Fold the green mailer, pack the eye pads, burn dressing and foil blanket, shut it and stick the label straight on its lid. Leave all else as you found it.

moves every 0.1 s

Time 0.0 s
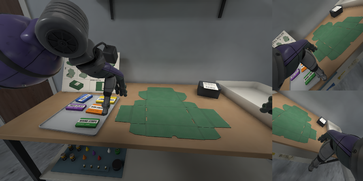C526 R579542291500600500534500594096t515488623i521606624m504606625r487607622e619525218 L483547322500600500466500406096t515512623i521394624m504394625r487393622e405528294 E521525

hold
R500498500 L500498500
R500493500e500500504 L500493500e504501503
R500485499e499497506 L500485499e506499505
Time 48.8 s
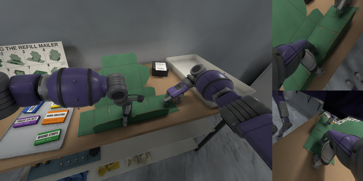C542 R550620350489599496405488471029t516516607i516578608m506543575r490540566e576565291 L489612320496593464488464407068t515495625i521413625m504411625r488411621e419542287 E496542

R499503501 Li502480497m499492502
R496503500
R493503500500500501500 Li501479497
R492502499 Lt500499500
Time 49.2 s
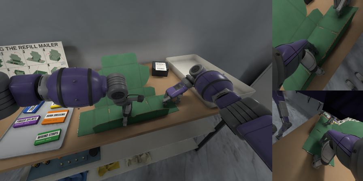C542 R548620349488599497405488471030t516516607i516578608m506543575r490540566e576566291 L489612320496593464488464407069t515495625i521412625m504411625r488411621e419542287 E496542

R492502499 Lt500499499
R493501499
R494500500 Li502479496m500493501
R495499500t501503499
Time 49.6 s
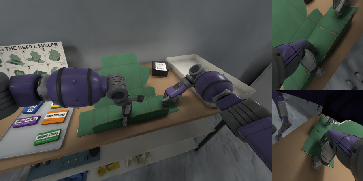C542 R547620349489599497405488471033t515513608i516578608m506543575r490540566e577567290 L489612320496593464488464407068t515495624i521413625m503411625r488411621e418542287 E496542

R496498500t501504499
R495496500t501505498 Li502478496
R494494500t501506497
R493491500
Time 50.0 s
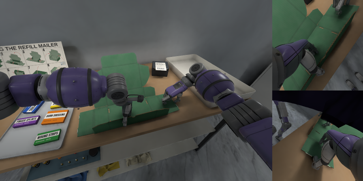C542 R547618349488599497405488471033t515513609i516578608m506543575r490540566e578567289 L489612320496593464488464407068t515495624i521413625m504411625r488411621e418542287 E496542

R492490499t501507496 Lt500500501i502477496m501492502
R490488499t501507496
R488486498t501508496
R483484496 Lm501492501
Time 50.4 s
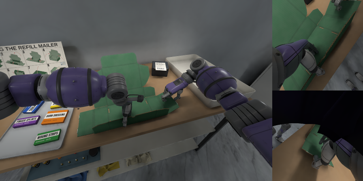C542 R546611348489599498405489471030t516516607i516578608m506543575r490540566e579566289 L489612320496593464489464407070t515496625i521412626m504411626r488411621e418542287 E496542

R478484494t501507496 Li501477495
R473488493 Lt500498500
R472492493t501503498
R481499496 Lm501493501
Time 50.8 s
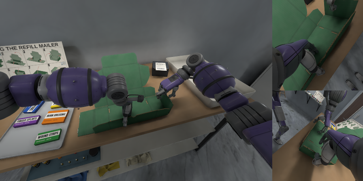C542 R537604346489599498405488471023t516523604i516578608m506543575r490540566e580567288 L489612320496593465488464407070t515495625i522410625m504410626r488411621e419542287 E496542

R494502499t501497501
R510500504t501496501 Lt499499500i500480496m501494501
R521497507t500495501
R529495511t500495501
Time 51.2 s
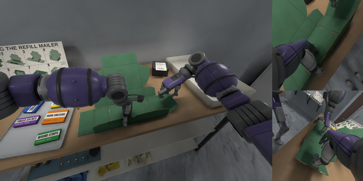C542 R542603347488599497405488471026t517519606i516578608m506543575r490540566e581566289 L489612320496593465488464407070t515495625i522410625m504410626r488411621e419542287 E496542

R529496511t499496501
R520498508 Li500481496m501494500
Lm501495500
hold
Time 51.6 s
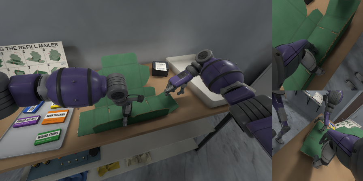C542 R548602349488599497405487471029t516516607i516578608m506543575r490540566e581563290 L489612320496593465488464407070t515495625i521410625m504410625r488411621e419542287 E496542

Li500481496
hold
Li500482497
R500502502
R500503503 Lm500496501
Lt499499499
hold
